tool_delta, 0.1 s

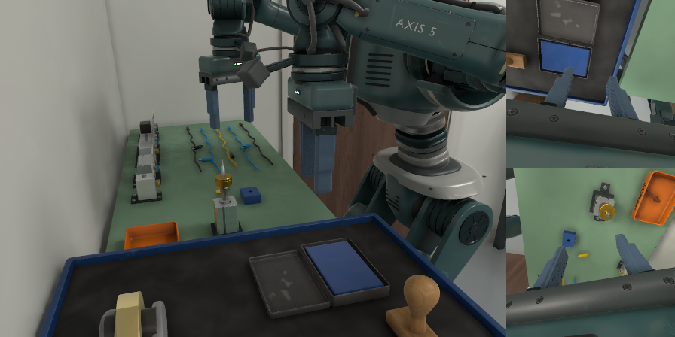R -47 195 755, -1 100 -1, -79 -1 -62, 70. L 74 199 473, 0 100 -6, -17 6 98, 48. Base. Camera 424, -1 37 93, 100 3 0

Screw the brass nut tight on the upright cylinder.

done
